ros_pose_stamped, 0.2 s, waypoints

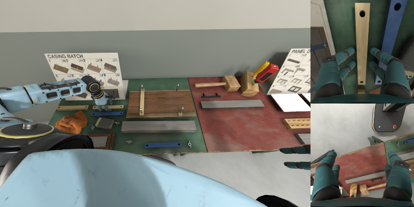R 245 -401 291, 0 0 -100, 0 100 0, 112, tips 19 -66 131, 19 66 131, -19 66 131, -19 -66 131. L 367 421 15, 0 0 -100, -95 -31 0, 34, tips 19 25 131, 19 -25 131, -19 -25 131, -19 25 131. Base. Head 16 58. Camera 118 19 618, 51 15 -85, 27 -96 0
right_pose: {position: {x: 0.2447, y: -0.4015, z: 0.2911}, orientation: {x: 0.000, y: 1.000, z: 0.001, w: 0.000}}
right_gripper: {position: 0.1117}
right_thumb: {thumb_x: 0.0186, thumb_y: -0.0659, thumb_z: 0.1311}
right_index: {index_x: 0.0186, index_y: 0.0657, index_z: 0.1312}
right_middle: {middle_x: -0.0186, middle_y: 0.0657, middle_z: 0.1312}
right_ring: {ring_x: -0.0186, ring_y: -0.0657, ring_z: 0.1312}
left_pose: {position: {x: 0.3669, y: 0.4215, z: 0.0150}, orientation: {x: 0.809, y: -0.588, z: 0.000, w: 0.001}}
left_gripper: {position: 0.0338}
left_thumb: {thumb_x: 0.0187, thumb_y: 0.0251, thumb_z: 0.1310}
left_index: {index_x: 0.0186, index_y: -0.0249, index_z: 0.1313}
left_middle: {middle_x: -0.0186, middle_y: -0.0247, middle_z: 0.1309}
left_ring: {ring_x: -0.0186, ring_y: 0.0246, ring_z: 0.1311}
base: {forward: 0.0000, left: 0.0000, turn_left: 0.000}
head: {pan: 0.278, tilt: 1.013}

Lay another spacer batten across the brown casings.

right_pose: {position: {x: 0.2447, y: -0.4016, z: 0.2910}, orientation: {x: 0.000, y: 1.000, z: 0.001, w: 0.000}}
left_pose: {position: {x: 0.3670, y: 0.4217, z: 0.0138}, orientation: {x: 0.809, y: -0.588, z: 0.001, w: -0.001}}
left_gripper: {position: 0.0316}
left_thumb: {thumb_x: 0.0187, thumb_y: 0.0221, thumb_z: 0.1310}
left_index: {index_x: 0.0186, index_y: -0.0217, index_z: 0.1313}
left_middle: {middle_x: -0.0186, middle_y: -0.0222, middle_z: 0.1309}
left_ring: {ring_x: -0.0186, ring_y: 0.0218, ring_z: 0.1311}
